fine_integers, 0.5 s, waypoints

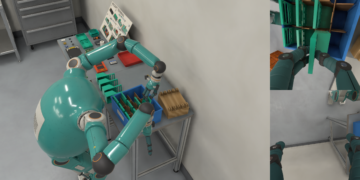R 299 -381 1042, -1 0 -100, 0 100 0, 126, tips 0 -75 146, 12 74 147, -12 74 147. L 446 -69 989, -28 -6 -96, 94 20 -29, 0, tips 0 5 144, 12 -7 146, -12 -8 146. Base. Camera -25 -1133 2201, 24 67 -70, 94 -34 0
29936,-38128,104233,37,-31343,-53,12610,0,-7490,14558,1151,7365,14673,-1152,7365,14673,44589,-6902,98887,-18423,-22886,3359,0,0,531,14443,1151,-710,14600,-1152,-821,14583,0,0,0

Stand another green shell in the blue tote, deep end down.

29928,-38116,104231,40,-31342,-60,12610,0,-7487,14559,1152,7360,14675,-1151,7360,14675,43943,-7390,97014,-18726,-23353,2126,0,0,231,14343,1152,-209,14400,-1151,-546,14473,2,11,5
